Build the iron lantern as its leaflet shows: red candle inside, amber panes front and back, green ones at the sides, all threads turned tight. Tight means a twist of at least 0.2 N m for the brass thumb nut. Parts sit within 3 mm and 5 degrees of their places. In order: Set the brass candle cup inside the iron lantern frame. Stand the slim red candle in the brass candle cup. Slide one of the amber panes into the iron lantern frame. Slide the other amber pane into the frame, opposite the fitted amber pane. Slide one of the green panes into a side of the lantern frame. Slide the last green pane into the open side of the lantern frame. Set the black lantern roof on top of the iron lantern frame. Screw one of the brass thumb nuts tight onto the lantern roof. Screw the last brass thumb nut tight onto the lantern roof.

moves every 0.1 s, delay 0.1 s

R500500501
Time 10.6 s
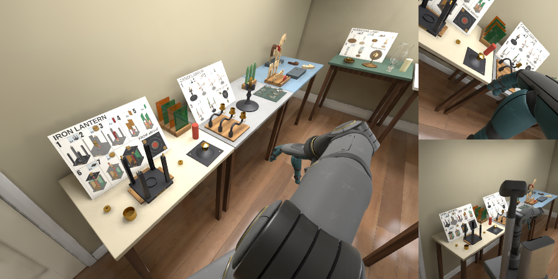C541 R556610343500600500452500588081t513490603i520589604m505590605e519551265 E472541

hold
Ri501500500
Rm501500500
Ri502500500m502500500
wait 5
R500497501
R500490501e500491500
R500480501e500482500
R500473501e500474500
R500470501e500472499
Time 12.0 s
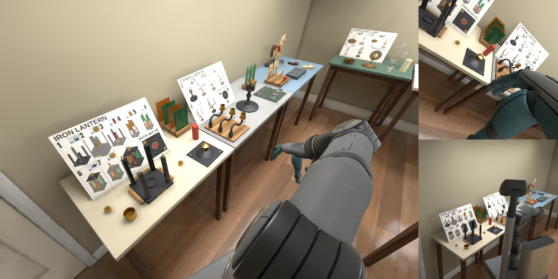C541 R556609343500600500452500588081t513490603i520589604m505590605e519551265 E472541

R499472501e500472500
R499479501e500475500
hold
hold
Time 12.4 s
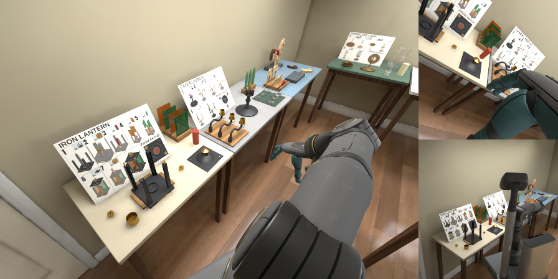C541 R556609343500600500452500588081t513490603i520589604m505590605e519551265 E472541

hold
R500499501
hold
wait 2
B502497501
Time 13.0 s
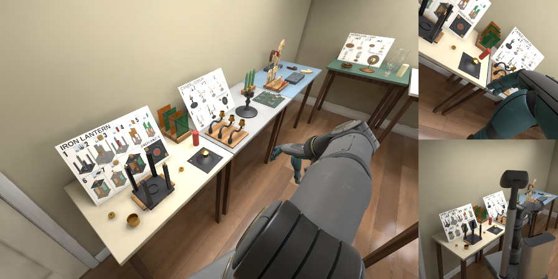C541 R556610343500600500452500588081t513490603i520589604m505590605e519551265 E472541

B505492504
B509485507
B514478511
B518472514
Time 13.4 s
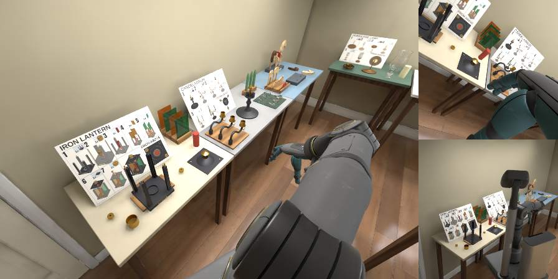C541 R556609343500600500452500588081t513490603i520589604m505590605e520551266 E472541

B522466517
B525460519
B529455522
B532451525
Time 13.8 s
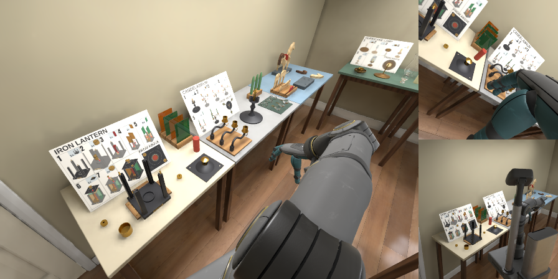C541 R556609343500600500452500588081t513490603i520589604m505590605e520551265 E472541

B535447527
B537444528
B538442529
B539440530
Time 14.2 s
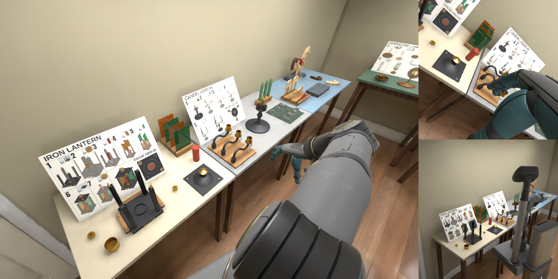C541 R556610343500600500452500588081t513490603i520589604m505590605e519551265 E472541

B540439530
B540439530
B540440530
B539441530
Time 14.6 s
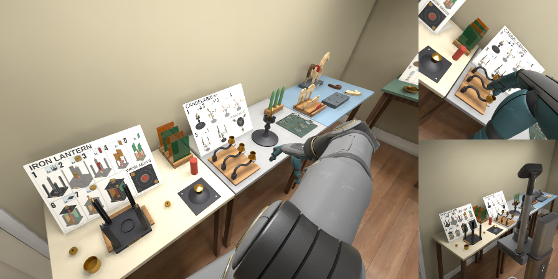C541 R556610343500600500452500588081t513490603i520589604m505590605e519551265 E472541

B537443529
B535446527
B533449525
B530454523
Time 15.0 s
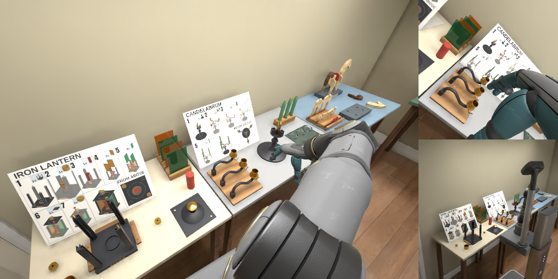C541 R556610343500600500452500588081t513490603i520589604m505590605e521551267 E472541

B527459521
B523464518
B519469515
B515476512
